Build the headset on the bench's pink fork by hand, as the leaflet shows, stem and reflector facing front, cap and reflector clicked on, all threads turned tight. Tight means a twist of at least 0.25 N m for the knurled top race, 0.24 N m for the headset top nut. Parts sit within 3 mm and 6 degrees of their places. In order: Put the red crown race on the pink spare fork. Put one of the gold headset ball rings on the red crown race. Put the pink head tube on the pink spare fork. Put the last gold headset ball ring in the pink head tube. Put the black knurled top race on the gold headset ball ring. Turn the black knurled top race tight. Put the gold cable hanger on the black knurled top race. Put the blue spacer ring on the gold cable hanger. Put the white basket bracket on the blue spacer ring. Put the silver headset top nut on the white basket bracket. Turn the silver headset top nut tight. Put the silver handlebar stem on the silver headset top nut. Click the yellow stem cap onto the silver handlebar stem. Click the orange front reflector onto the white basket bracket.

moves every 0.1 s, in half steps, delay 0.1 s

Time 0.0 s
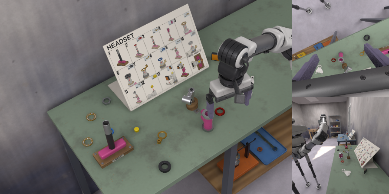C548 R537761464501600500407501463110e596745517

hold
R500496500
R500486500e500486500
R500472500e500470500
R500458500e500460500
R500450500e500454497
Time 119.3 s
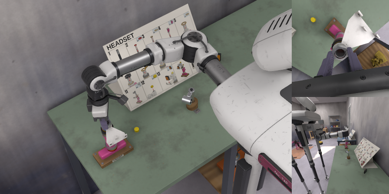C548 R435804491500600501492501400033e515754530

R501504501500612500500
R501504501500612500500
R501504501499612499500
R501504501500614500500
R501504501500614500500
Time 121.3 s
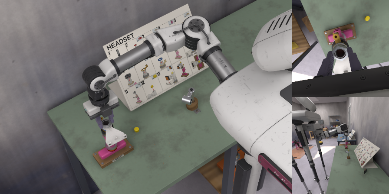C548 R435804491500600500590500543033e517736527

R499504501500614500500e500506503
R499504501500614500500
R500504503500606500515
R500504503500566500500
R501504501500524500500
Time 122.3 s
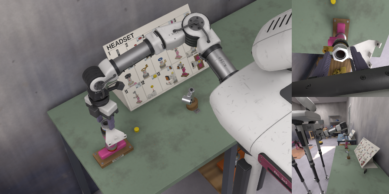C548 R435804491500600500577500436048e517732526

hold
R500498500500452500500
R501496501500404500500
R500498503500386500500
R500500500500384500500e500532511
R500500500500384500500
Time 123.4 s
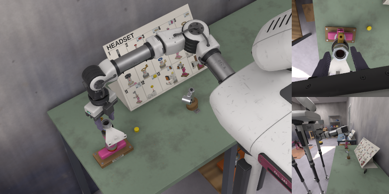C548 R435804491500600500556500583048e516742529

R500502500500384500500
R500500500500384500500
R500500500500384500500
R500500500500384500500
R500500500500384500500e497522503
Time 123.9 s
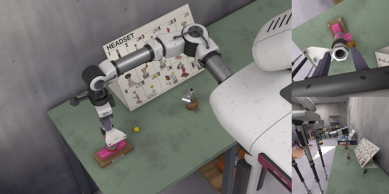C548 R435804491501600500453500588048e516747530

R500500500500384500500
R500502500500384500500
R500500500500386500500
R500500500500386500500
R499500499500384500500
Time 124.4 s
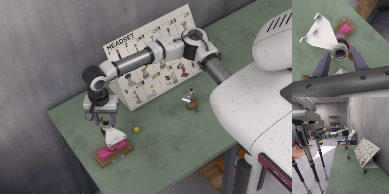C548 R435804491501600500400501509048e515752531

R500500500500384500500
R500500500500384500500
R500500500500384500500
R500500500500392500460e497516500
R500500500500432500460
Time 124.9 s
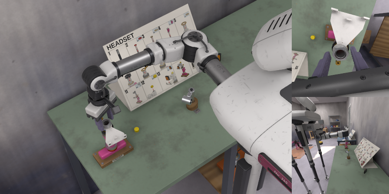C548 R435804491500600500446500416048e515754531

R500500500500476500460
hold
R500500500500500500466
hold
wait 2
R500500500500550500500
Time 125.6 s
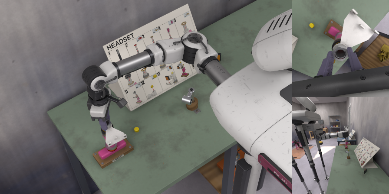C548 R435804491500600500484500401033e515756531

R500500500500598500500
R500500500500614500500
R500500500500616500500
R500500500500616500500
R500500500500616500500
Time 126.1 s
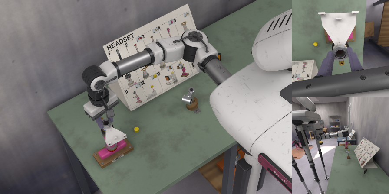C548 R435804491500600500418500442033e515754531

R500500500500616500500
R500500500500616500500
R500500500500616500500
R500500500500616500500
R500500500500616500500e503492500
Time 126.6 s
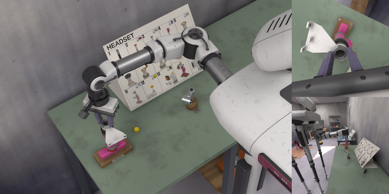C548 R435804491500600500411500546033e516750530

R500500500500616500500
R500500500500616500500
R500500500500616500500
R500500500500616500500
R500500500500616500500
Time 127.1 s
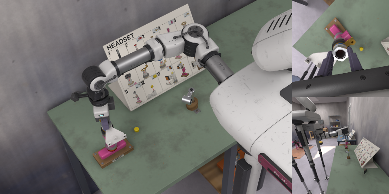C548 R435804491501600500500500600033e516746530

R500500500500616500500
R500500500500616500500
R500500500500616500500
R500500500500616500500
R500500500500616500500
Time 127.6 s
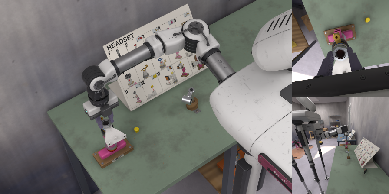C548 R435804491501600500589499546033e516740528

R500500500500616500500
R501500501500616500500e503480494
R501500501500608500515
R501500501500568500500
R500500500500524500500
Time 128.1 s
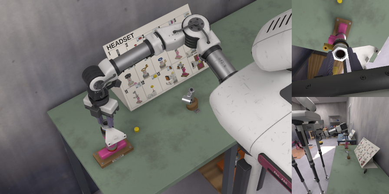C548 R435804491501600500583499444033e517734526

hold
hold
hold
hold
hold
R500500500500454500500
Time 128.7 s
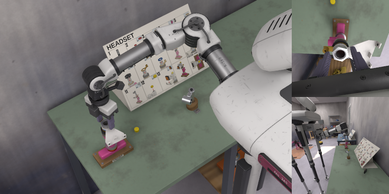C548 R435804491501600500577499436048e517733526

R500500500500408500500
R500500500500390500500
R500500500500388500500
R500500500500388500500
R499500501500390500500
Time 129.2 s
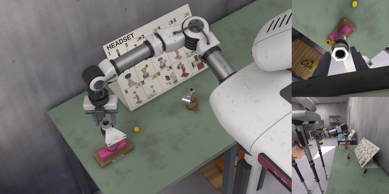C548 R435804491501600500600499506048e516738528

R500500500500390500500
R500500500501390501500
R500502500500388500500
R500500500500388500500e497528506
R500500500500390500500
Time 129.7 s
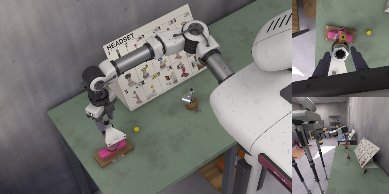C548 R435804491501600500545499590048e516743529

R500500500500390500500
R500500500500388500500
R500500500500388500500
R500500500500390500500
R500500500500390500500
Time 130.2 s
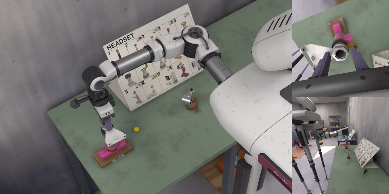C548 R435804491501600501445500583048e516749530

R500502500500390500500
R500500500500388500500
R500500500500388500500
R500500500500398500460
R500500500499436499460
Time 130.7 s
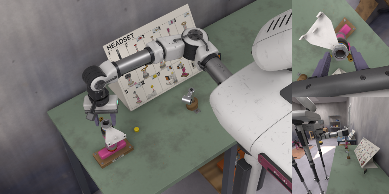C548 R435804491500600500400500494048e515752531

R500500500500476500460
hold
R500500500500500500460
R500500500500502500466
hold
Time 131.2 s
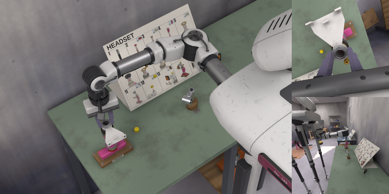C548 R435804491500600500406500465033e515753531

hold
R500500500500546500500
R500500500500592500500e500500500
R500500500500610500500
R500500500500610500500
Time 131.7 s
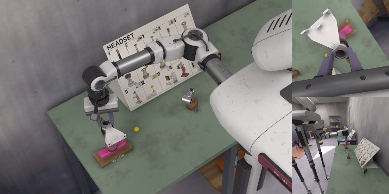C548 R435804491500600500400500499033e515752531

R500500500499610499500
R500500500499612499500
R500500500500612500500
R500500500500612500500
R500500500500612500500
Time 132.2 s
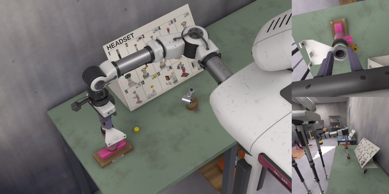C548 R435804491500600500449500586033e516749530

R500500500500610500500
R500500500500610500500
R500500500500612500500
R500500500500612500500
R500500500500610500500
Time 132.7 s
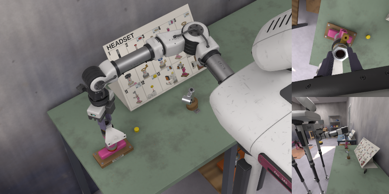C548 R435804491501600500549499587033e516744529

R499500501500610500500
R499500501500612500500
R501500501500612500500
R501500501500612500500
R501500501500612500500
